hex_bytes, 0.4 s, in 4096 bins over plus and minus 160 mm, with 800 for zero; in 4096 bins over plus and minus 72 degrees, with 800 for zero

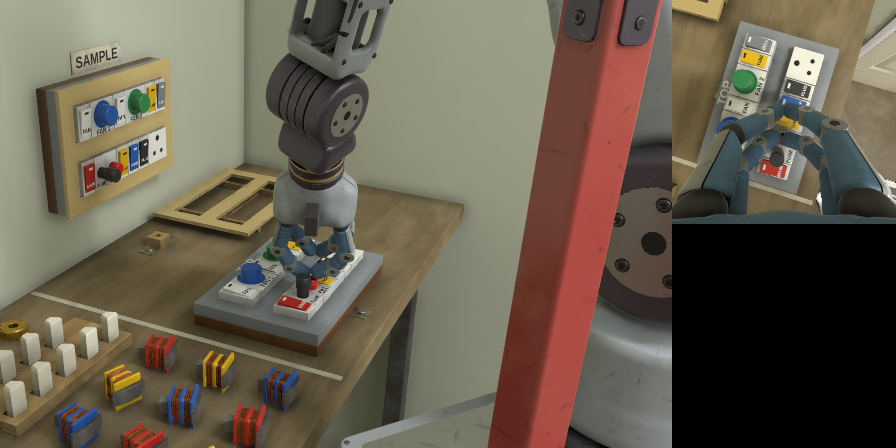R -4 412 835, 2 90 43, 100 1 -6, 0, tips 18 -6 147, 18 6 147, -18 5 142, -18 -11 146. Base. Camera 1265, 2 40 92, 100 -5 0

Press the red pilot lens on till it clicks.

8CF7E76B77EF81486CFFF8007E47F980080080080080A80C800800800801801802
